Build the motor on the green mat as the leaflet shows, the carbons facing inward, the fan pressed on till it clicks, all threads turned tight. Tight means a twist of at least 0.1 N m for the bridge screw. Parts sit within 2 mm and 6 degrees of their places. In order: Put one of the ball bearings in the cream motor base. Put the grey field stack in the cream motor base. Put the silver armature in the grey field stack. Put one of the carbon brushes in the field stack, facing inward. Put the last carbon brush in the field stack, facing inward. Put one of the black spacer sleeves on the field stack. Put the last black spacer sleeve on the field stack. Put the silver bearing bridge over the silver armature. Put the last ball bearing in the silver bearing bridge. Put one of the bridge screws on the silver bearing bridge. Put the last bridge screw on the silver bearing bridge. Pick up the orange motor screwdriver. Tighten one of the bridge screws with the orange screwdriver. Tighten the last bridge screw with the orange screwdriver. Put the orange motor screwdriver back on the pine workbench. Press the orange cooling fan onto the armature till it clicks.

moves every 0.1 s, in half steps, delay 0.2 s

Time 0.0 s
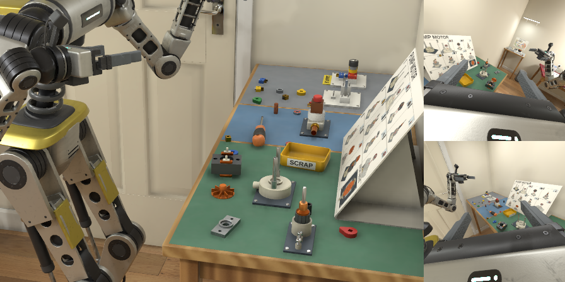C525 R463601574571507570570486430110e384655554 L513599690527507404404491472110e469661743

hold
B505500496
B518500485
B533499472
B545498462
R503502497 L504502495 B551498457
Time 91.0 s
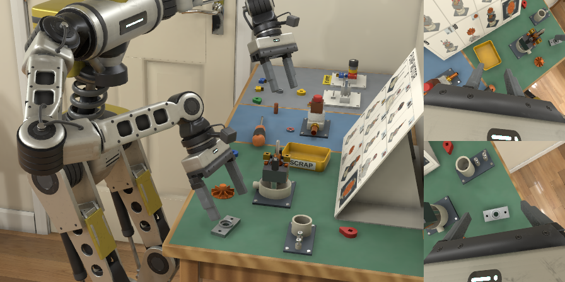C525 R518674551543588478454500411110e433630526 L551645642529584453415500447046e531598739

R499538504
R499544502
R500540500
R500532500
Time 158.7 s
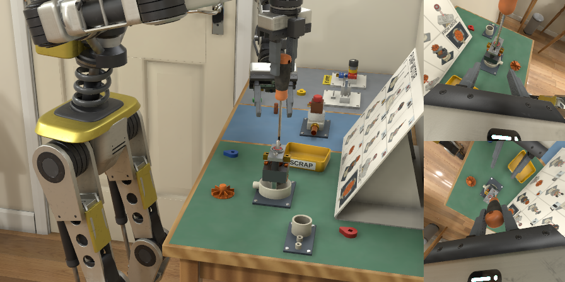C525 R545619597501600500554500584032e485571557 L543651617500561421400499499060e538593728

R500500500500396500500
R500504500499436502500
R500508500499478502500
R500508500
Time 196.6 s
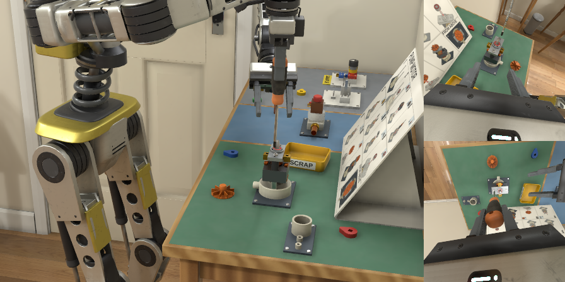C525 R542616584501600501503499600032e480577548 L543651617500561421400499499060e538593728

R499508502498490499500
R500510500500492500500
R501512498
R501512498
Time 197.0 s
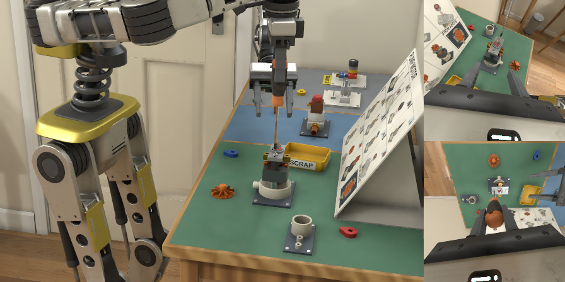C525 R542618584501600501496500600032e480578548 L543651617500561421400499499060e538593728

R500512500
R499512502500508500500
R500514500500548500500e498498499
R500514500502592501500e496492499
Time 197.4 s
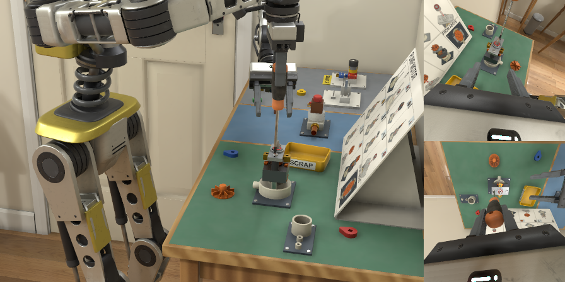C525 R542619584502600500504500600032e480578548 L543651617501561421400499499060e538593728

R500514500502610501500
R502514501502614501500
R502514501502614501500
R502514501502614501500
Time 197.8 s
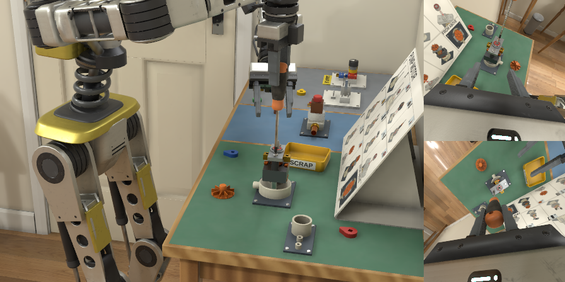C525 R542619584502600499576499565032e480576548 L543651617500561421400499499060e538593728

R502514501502616501500
R502514501502616501500
R502514501503614503500
R500514500504614501500
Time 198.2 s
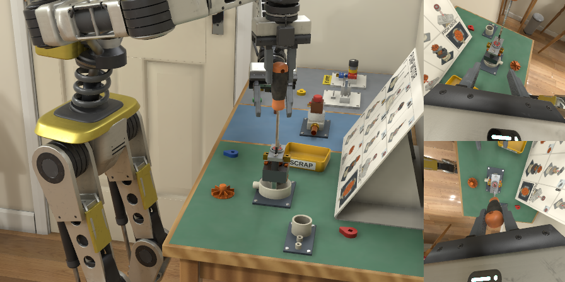C525 R542619584501600498599499484032e480575549 L543651617501561421400499499060e538593728

R500514500503614500500
R502514501502614501500
R502514501503614503500e499492502
R502514501503616500500
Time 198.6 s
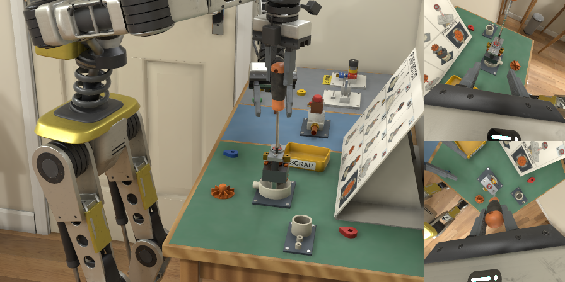C525 R542619584500600498552499415032e480573550 L543651617501561421400499499060e538593728

R500514500503616500500
R502514501503614500500
R503514500503614500500
R503514500503614500500
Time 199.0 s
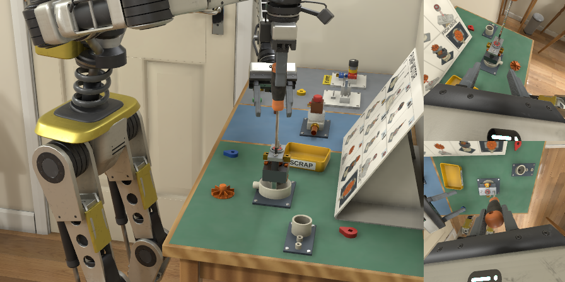C525 R542619584499600499479499402032e479571550 L543651617501561421400499499060e538593728

R500514500503616500500
R500514500501616498500
R500514500501614498500e493488497
R501514498501606498500e494490498
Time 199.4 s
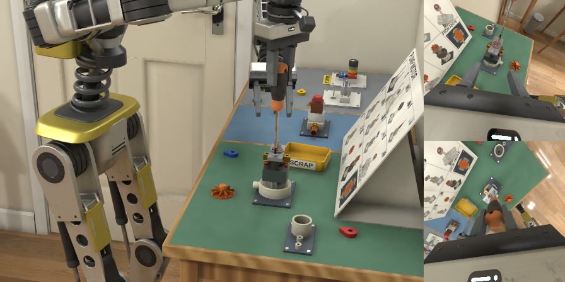C525 R542619584500600500412500453032e479569550 L543651617501561421400499499060e538593728

R503514500501566498500e496494499
R503514500501524498500
hold
hold
